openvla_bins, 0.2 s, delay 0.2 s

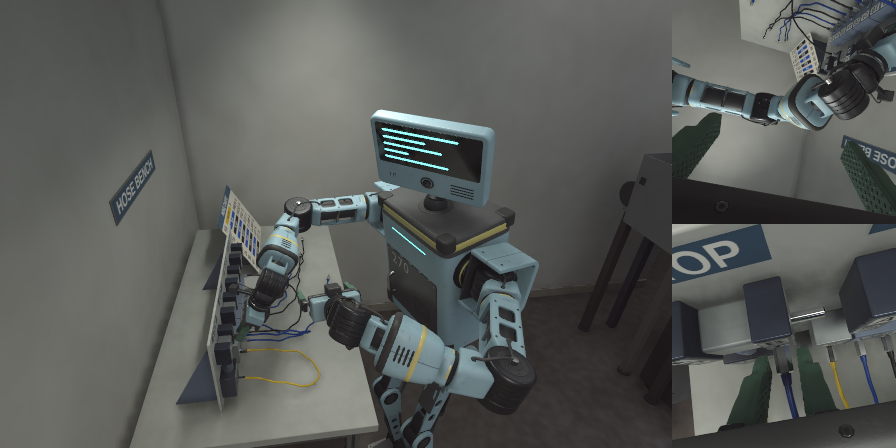R -291 333 1226, -51 79 34, -15 -48 87, 25. L -30 167 1003, -28 -16 95, -96 13 -26, 110. Base. Camera 1085, 1 -87 -49

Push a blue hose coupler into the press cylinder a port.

131 124 126 128 128 128 57 128 128 128 128 128 128 254 128 128 128
